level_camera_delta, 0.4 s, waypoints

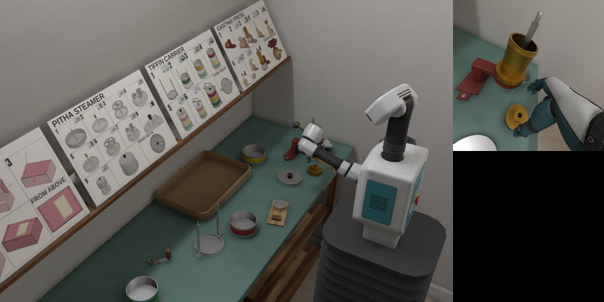R 412 1368 1945, -8 99 11, 71 -2 70, 88, tips 15 -5 125, 24 98 125, 6 98 125, -10 40 66, -21 39 59. Base. Camera 1457, 0 57 82, 100 0 0

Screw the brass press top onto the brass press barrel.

R499528490488495491501t500500500i500501500m500500500r500500500l500500500 B500500500
